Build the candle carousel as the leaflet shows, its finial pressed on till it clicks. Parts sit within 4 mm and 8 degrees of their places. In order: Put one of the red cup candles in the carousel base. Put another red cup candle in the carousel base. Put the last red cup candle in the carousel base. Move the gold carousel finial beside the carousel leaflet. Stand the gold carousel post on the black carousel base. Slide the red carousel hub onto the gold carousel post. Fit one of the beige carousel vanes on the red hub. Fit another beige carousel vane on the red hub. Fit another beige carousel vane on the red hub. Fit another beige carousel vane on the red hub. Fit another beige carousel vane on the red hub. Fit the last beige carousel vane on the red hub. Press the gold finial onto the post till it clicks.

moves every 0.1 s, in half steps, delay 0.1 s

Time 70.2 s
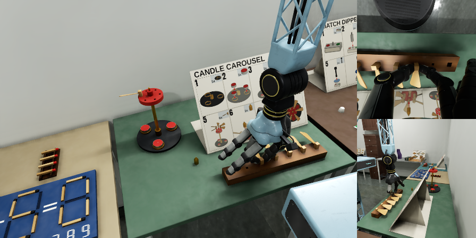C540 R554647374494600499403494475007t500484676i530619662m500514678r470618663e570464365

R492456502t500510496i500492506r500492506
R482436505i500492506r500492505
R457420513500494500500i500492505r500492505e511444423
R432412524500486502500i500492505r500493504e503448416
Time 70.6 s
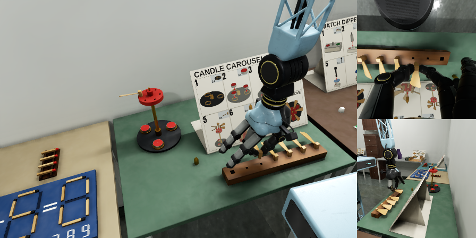C540 R550634375493600500404494473006t500484676i530610668m500514678r470608670e573454352

R412412531500482502500i500492505r500492504e501460426
R402416534502480502500i500492504r500493504e499472444
R397420538502480502500r500493503e496482462
R393426540500478504500i500496502r500494503e493492478
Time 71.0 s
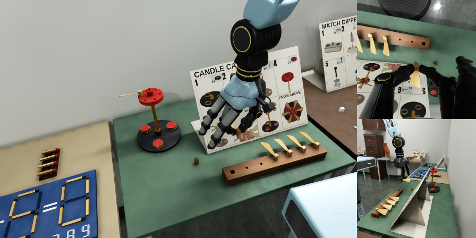C540 R529616382492600500409493459006t500484676i530600674m500514678r470600674e573447339

R393430543500478504500i500495502e489500491
R393434547502480504500
R393438549502486502500
R393442551500494502500
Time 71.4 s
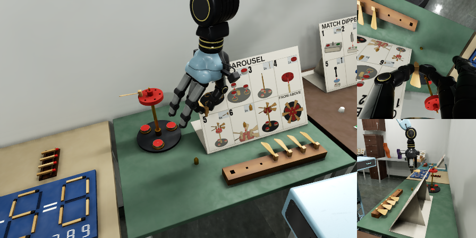C540 R506601392490600499416491447006t500484676i530596676m500514678r470596676e569448338

R392444555500498502500
R392448559
R392454563
R394460570
